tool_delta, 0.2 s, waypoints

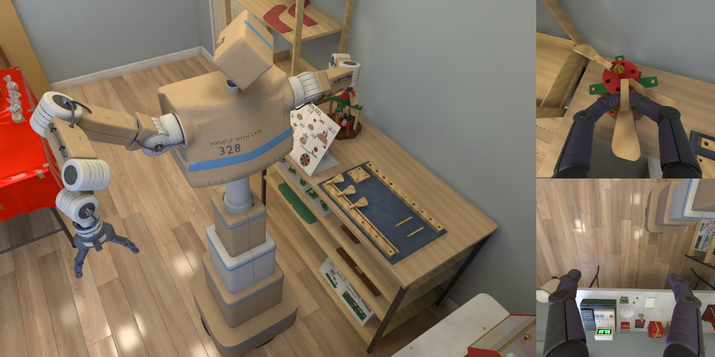R -409 892 552, 0 100 0, 86 0 51, 126, tips 0 -74 146, 0 74 147. L 424 1118 1743, 38 78 50, 77 3 -64, 7, tips 0 11 146, 0 -12 146. Base. Camera 1417, 1 72 70, 100 -2 0

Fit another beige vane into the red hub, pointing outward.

R500500500i500500500 L503484513493507508493t500491496i500514494 B500500500
